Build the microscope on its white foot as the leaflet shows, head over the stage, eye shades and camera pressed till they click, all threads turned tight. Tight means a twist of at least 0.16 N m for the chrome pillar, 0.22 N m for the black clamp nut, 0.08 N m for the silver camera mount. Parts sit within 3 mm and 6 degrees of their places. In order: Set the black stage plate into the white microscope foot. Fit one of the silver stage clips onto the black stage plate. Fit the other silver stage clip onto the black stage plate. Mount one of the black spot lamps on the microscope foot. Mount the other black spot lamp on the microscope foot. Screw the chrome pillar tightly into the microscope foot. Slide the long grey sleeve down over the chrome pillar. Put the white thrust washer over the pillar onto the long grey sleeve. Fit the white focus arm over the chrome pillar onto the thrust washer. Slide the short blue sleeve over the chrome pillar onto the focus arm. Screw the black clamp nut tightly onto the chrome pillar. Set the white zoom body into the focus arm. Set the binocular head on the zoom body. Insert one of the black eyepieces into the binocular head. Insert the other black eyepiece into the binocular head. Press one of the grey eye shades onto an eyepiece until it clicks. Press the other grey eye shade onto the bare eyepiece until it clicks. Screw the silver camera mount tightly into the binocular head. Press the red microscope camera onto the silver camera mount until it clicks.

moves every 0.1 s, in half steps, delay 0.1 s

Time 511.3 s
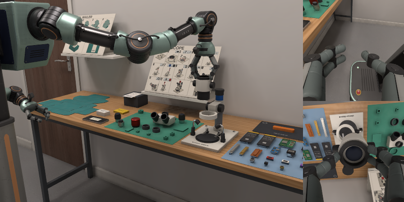C515 R560555555499600501420498560050t500466645i512533646m488533647e490519524 L359613599577547457451500413030t500524645i512477646m488477646e270562562

R512546475
R503546490
R496526500
R494504499
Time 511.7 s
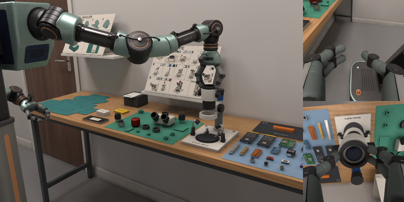C515 R563565550499600501420498560050t500466645i512533646m488533647e490519523 L359613600577547457451500413030t500524645i512477646m488477646e270562562

hold
hold
hold
hold
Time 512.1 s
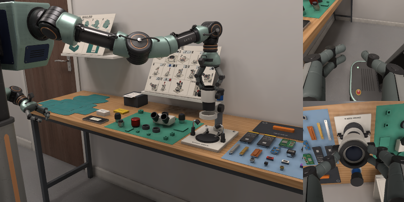C515 R563565550499600501420499560050t500466645i512533646m488533647e490520522 L359613600577547457451500413030t500524645i512477646m488477646e270562562

hold
R494492499
hold
hold
hold
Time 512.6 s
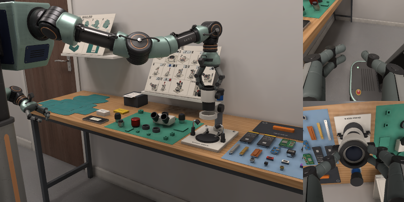C515 R563565550499600501420499560050t500466645i512533646m488533647e489520522 L359613600577547457451500413030t500524645i512477646m488477646e270562562

R496504500502496500500
R494514499502494500500t500537486m500467489
R494518497
R496512498
R496510500
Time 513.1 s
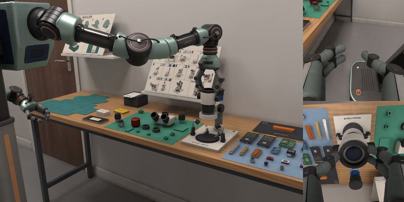C515 R563568550499600502418498558050t500466645i512533646m488533647e489521521 L359613600577547457451500413030t500524645i512477646m488477646e270562562

R494514501500498500500
R494526499
R496534500
R496532500
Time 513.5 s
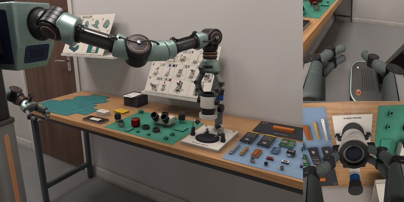C515 R562573550499600502418498557050t500466645i512533646m488533647e489523522 L359613600577547457451500413030t500524645i512477646m488477646e270562562

R496522500
R496508498
hold
hold
